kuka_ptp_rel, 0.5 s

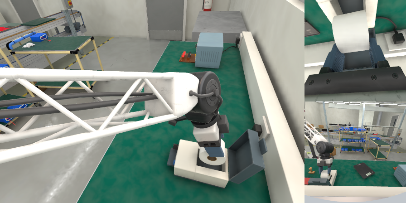R joints -55 -5 66 54 -25 54 69, 594 720 147, 42 0 -91, 1 100 0, 52. Camera 530 418 550, -27 71 -65, 95 30 -8

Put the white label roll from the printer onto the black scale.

PTP_REL {A1 -0.22, A2 0.15, A3 -0.36, A4 -0.21, A5 0.09, A6 0.47, A7 0.00}
GRIP(41.8)
